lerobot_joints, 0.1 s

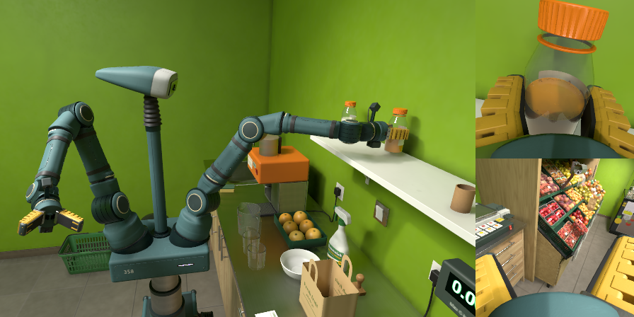R joints 20 -19 0 142 106 43 21, 439 -237 1363, 90 42 -11, 44 -85 29, 87. L joints 47 9 -11 66 83 -37 90, 271 857 1538, -9 99 -5, 100 9 0, 56. Torso joints 224. Camera 1217 90 1808, -92 19 -33, 19 98 1
{"right_j1.pos": 20.3, "right_j2.pos": -19.3, "right_j3.pos": -0.2, "right_j4.pos": 142.4, "right_j5.pos": 105.5, "right_j6.pos": 42.6, "right_j7.pos": 20.6, "right_grip.pos": 100, "left_j1.pos": 46.9, "left_j2.pos": 9.1, "left_j3.pos": -11.3, "left_j4.pos": 66.5, "left_j5.pos": 82.9, "left_j6.pos": -36.5, "left_j7.pos": 90.4, "left_grip.pos": 64, "t1.pos": 224.4}

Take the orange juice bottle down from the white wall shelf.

{"right_j1.pos": 21.3, "right_j2.pos": -17.4, "right_j3.pos": 2.7, "right_j4.pos": 138.4, "right_j5.pos": 100.8, "right_j6.pos": 37.6, "right_j7.pos": 5.5, "right_grip.pos": 100, "left_j1.pos": 44.0, "left_j2.pos": 2.7, "left_j3.pos": -9.9, "left_j4.pos": 74.4, "left_j5.pos": 79.2, "left_j6.pos": -36.5, "left_j7.pos": 91.9, "left_grip.pos": 52, "t1.pos": 224.5}
